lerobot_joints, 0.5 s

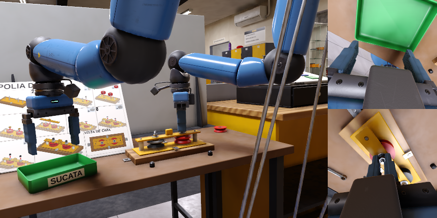R joints -6 3 100 0 -104 145, 452 -174 82, 0 0 -100, -67 75 0, 12. L joints 1 17 86 0 -103 -1, 537 222 102, 0 0 -100, 0 -100 0, 94. Torso joints 764. Base. Camera -65 460 245, 68 -72 -12, -73 -68 -5
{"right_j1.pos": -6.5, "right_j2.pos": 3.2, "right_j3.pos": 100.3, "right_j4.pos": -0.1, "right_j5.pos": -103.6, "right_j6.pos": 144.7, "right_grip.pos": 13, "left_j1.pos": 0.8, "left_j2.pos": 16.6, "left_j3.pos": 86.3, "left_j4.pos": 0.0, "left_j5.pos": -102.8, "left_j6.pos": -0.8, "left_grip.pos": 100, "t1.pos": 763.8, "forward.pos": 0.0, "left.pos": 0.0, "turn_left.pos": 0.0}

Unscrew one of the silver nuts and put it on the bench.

{"right_j1.pos": -6.6, "right_j2.pos": 2.8, "right_j3.pos": 100.6, "right_j4.pos": -0.2, "right_j5.pos": -103.4, "right_j6.pos": 89.9, "right_grip.pos": 0, "left_j1.pos": 0.8, "left_j2.pos": 16.5, "left_j3.pos": 86.3, "left_j4.pos": 0.0, "left_j5.pos": -102.9, "left_j6.pos": -0.8, "left_grip.pos": 100, "t1.pos": 763.8, "forward.pos": 0.0, "left.pos": 0.0, "turn_left.pos": 0.0}
